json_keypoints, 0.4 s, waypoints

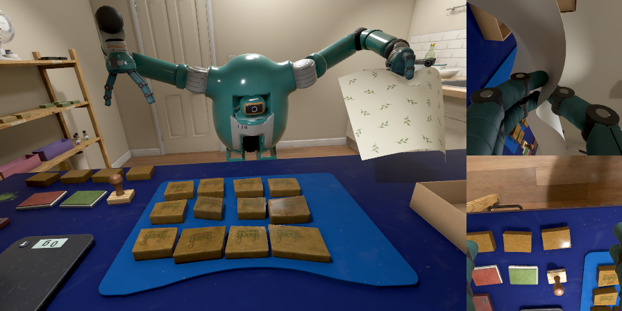R 368 -426 1078, 0 0 -100, 0 100 0, 126, tips 0 -75 146, 12 74 147, -12 74 147. L 472 416 1104, 88 -37 -29, 26 -13 96, 0, tips 0 5 147, 12 -4 147, -12 -6 148. Camera 1128 -59 1179, -92 -4 -39, -1 100 -6
{"right": {"points": [367.5, -425.9, 1197.7, 367.7, -499.0, 1077.7, 367.8, -352.9, 1077.7], "thumb": [0.0, -74.9, 145.6], "index": [11.5, 73.6, 146.7], "middle": [-11.5, 73.6, 146.7]}, "left": {"points": [366.0, 461.1, 1138.7, 474.5, 415.0, 1113.7, 469.3, 417.6, 1094.6], "thumb": [0.0, 5.4, 146.8], "index": [11.5, -4.4, 147.5], "middle": [-11.5, -6.0, 147.8]}}

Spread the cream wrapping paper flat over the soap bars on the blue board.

{"right": {"points": [367.6, -425.7, 1197.4, 367.8, -498.7, 1077.4, 367.8, -352.6, 1077.4]}, "left": {"thumb": [0.0, -4.6, 142.3], "index": [11.5, 1.9, 144.8], "middle": [-11.5, 2.1, 144.2]}}
